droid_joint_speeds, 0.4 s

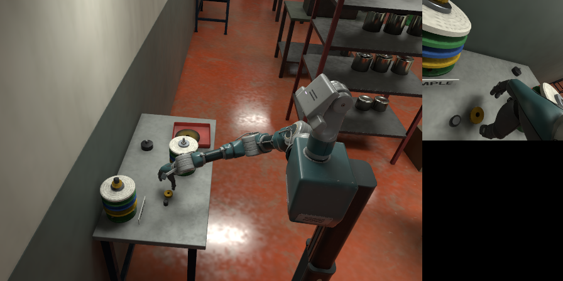R joints 30 41 -44 83 13 -69 73, 589 -303 84, 0 0 -100, 79 -61 0, 69, tips 15 4 125, 24 88 126, 6 89 125, -10 40 66, -22 39 60. Torso joints 855. Base. Camera 315 764 1246, 6 -78 -63, -99 -13 6

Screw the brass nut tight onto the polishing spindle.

[-0.02, -0.06, -0.02, -0.13, -0.06, 0.11, 0.02, 0.28, 0.000, 0.000, 0.000, 0.000, 0.000, 0.000, 0.000, 0.000, 0.000, 0.000, 0.000, 0.000, 0.000, 0.000, 0.000, 0.001, 0.000, 0.000, 0.000]
